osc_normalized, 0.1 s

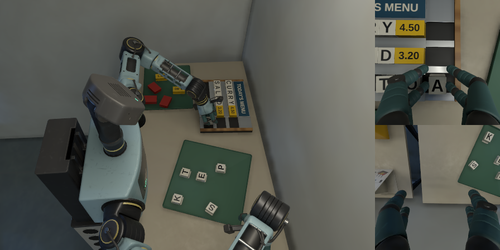R 427 -262 302, 0 0 -100, 0 100 0, 112, tips 19 -66 131, 19 66 131, -19 66 131, -19 -66 131. L 414 378 48, 37 -3 -93, -6 -100 0, 32, tips 19 24 131, 19 -24 131, -19 -23 131, -19 23 131. Base. Camera 225 -491 1162, 5 60 -80, 100 -8 0

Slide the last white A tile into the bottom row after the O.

[0.000, 0.000, 0.000, 0.000, 0.000, 0.000, -1.00, 0.000, 0.000, 0.000, 0.000, 0.000, 0.000, 0.000, 0.000, 0.000, 0.000, 0.000, 0.000, 0.001, -0.001, -0.010, 0.000, 0.000, 0.000, 0.42, 0.000, 0.000, 0.000, 0.000, 0.000, 0.000, 0.000, 0.000, 0.000, 0.000, 0.007, 0.002, 0.000, 0.000, 0.000]
